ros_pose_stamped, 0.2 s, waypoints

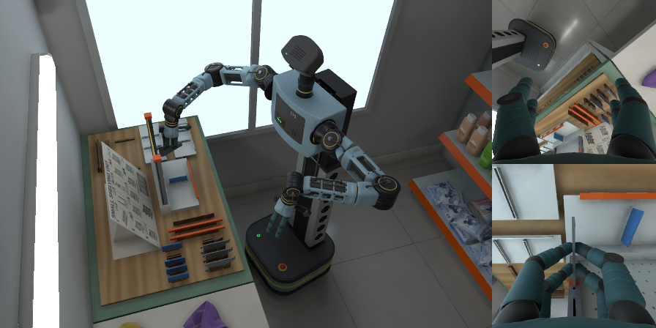R 515 -351 146, 17 -3 -98, 26 97 2, 0, tips 18 -7 130, 19 6 130, -19 6 131, -19 -7 131. L 358 312 248, 7 -12 -99, 87 49 0, 112, tips 19 66 131, 19 -66 131, -19 -66 131, -19 66 131. Base. Camera 1015 1076 1611, -37 -57 -73, -85 52 2
right_pose: {position: {x: 0.5155, y: -0.3510, z: 0.1455}, orientation: {x: 0.131, y: 0.988, z: -0.004, w: 0.087}}
right_gripper: {position: 0.0000}
right_thumb: {thumb_x: 0.0184, thumb_y: -0.0069, thumb_z: 0.1301}
right_index: {index_x: 0.0186, index_y: 0.0061, index_z: 0.1300}
right_middle: {middle_x: -0.0186, middle_y: 0.0062, middle_z: 0.1309}
right_ring: {ring_x: -0.0186, ring_y: -0.0067, ring_z: 0.1307}
left_pose: {position: {x: 0.3575, y: 0.3119, z: 0.2478}, orientation: {x: 0.504, y: 0.861, z: -0.034, w: 0.060}}
left_gripper: {position: 0.1117}
left_thumb: {thumb_x: 0.0188, thumb_y: 0.0662, thumb_z: 0.1313}
left_index: {index_x: 0.0186, index_y: -0.0664, index_z: 0.1310}
left_middle: {middle_x: -0.0186, middle_y: -0.0661, middle_z: 0.1313}
left_ring: {ring_x: -0.0186, ring_y: 0.0657, ring_z: 0.1313}
base: {forward: 0.0000, left: 0.0000, turn_left: 0.000}

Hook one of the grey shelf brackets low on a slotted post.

right_pose: {position: {x: 0.5201, y: -0.3527, z: 0.1455}, orientation: {x: 0.131, y: 0.988, z: -0.004, w: 0.087}}
right_thumb: {thumb_x: 0.0184, thumb_y: 0.0093, thumb_z: 0.1218}
right_index: {index_x: 0.0186, index_y: -0.0217, index_z: 0.1111}
right_middle: {middle_x: -0.0186, middle_y: -0.0237, middle_z: 0.1100}
right_ring: {ring_x: -0.0186, ring_y: 0.0228, ring_z: 0.1104}
left_pose: {position: {x: 0.3573, y: 0.3119, z: 0.2479}, orientation: {x: 0.504, y: 0.861, z: -0.034, w: 0.060}}
left_thumb: {thumb_x: 0.0187, thumb_y: 0.0661, thumb_z: 0.1314}
left_index: {index_x: 0.0186, index_y: -0.0656, index_z: 0.1313}
left_middle: {middle_x: -0.0186, middle_y: -0.0660, middle_z: 0.1316}
left_ring: {ring_x: -0.0186, ring_y: 0.0660, ring_z: 0.1314}
base: {forward: -0.0001, left: 0.0000, turn_left: 0.000}
